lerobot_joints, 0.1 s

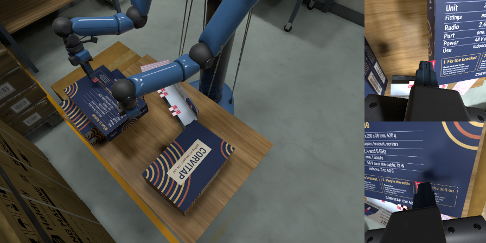R joints 18 18 94 20 -112 -11, 533 -287 900, 8 31 -95, 3 -95 -31, 0. L joints -18 33 70 12 -105 -1, 576 4 889, -10 -18 -98, -37 -91 21, 0. Torso joints 695. Base. Camera 850 471 1694, -40 -31 -86, -59 80 -1
{"right_j1.pos": 17.8, "right_j2.pos": 18.2, "right_j3.pos": 94.0, "right_j4.pos": 20.0, "right_j5.pos": -112.1, "right_j6.pos": -11.3, "right_grip.pos": 0, "left_j1.pos": -18.2, "left_j2.pos": 33.1, "left_j3.pos": 69.6, "left_j4.pos": 12.3, "left_j5.pos": -104.7, "left_j6.pos": -1.1, "left_grip.pos": 0, "t1.pos": 694.6, "forward.pos": 0.0, "left.pos": 0.0, "turn_left.pos": 0.0}

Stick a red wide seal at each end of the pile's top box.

{"right_j1.pos": 21.7, "right_j2.pos": 21.3, "right_j3.pos": 89.0, "right_j4.pos": 15.7, "right_j5.pos": -111.4, "right_j6.pos": -10.9, "right_grip.pos": 0, "left_j1.pos": -19.5, "left_j2.pos": 33.9, "left_j3.pos": 67.9, "left_j4.pos": 12.3, "left_j5.pos": -100.9, "left_j6.pos": 8.1, "left_grip.pos": 0, "t1.pos": 694.6, "forward.pos": 0.0, "left.pos": -0.1, "turn_left.pos": 0.0}
